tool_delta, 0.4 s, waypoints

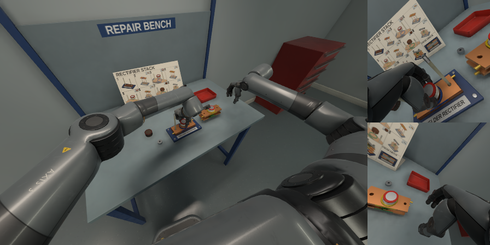R 292 439 613, -1 100 0, -19 -1 98, 54, tips 17 12 123, 27 81 125, 6 82 125, -13 40 67. L 1 528 499, 1 100 1, 53 0 -85, 35, tips 17 -20 123, 26 -72 124, 6 -73 124, -14 -43 56. Base. Head -20 47. Camera 593, 0 73 68, 100 0 0

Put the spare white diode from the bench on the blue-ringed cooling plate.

R500500499500499500501t499501500i500501500r500500499 L497500509500500501486t504469491i499516496m500514496r500501500 B500500500 E502500
